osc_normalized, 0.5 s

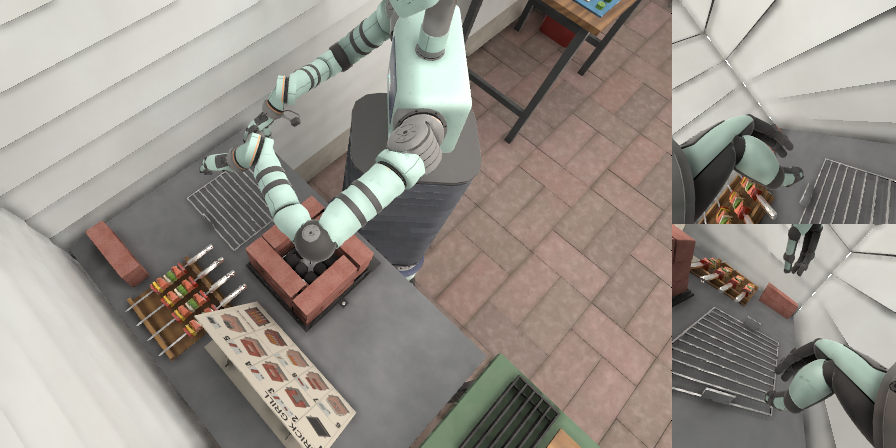R 451 18 148, 2 15 -99, 90 42 8, 23, tips 13 21 105, 20 57 105, 5 58 105. L 542 173 244, 21 -23 -95, -96 -21 -16, 24, tips 13 -21 105, 20 -57 105, 5 -57 106. Base. Camera 254 811 1295, -4 -42 -91, -100 -3 6

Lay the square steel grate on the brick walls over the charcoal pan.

[-0.132, 0.238, -0.410, -0.221, -0.002, 0.504, 0.41, 0.000, 0.000, 0.000, 0.000, 0.000, 0.000, 0.000, 0.000, 0.000, 0.216, 0.234, -0.650, -0.366, 0.356, 0.406, 0.42, 0.000, 0.000, 0.000, 0.000, 0.000, 0.000, 0.000, 0.000, 0.000, 0.000, 0.000, 0.000]
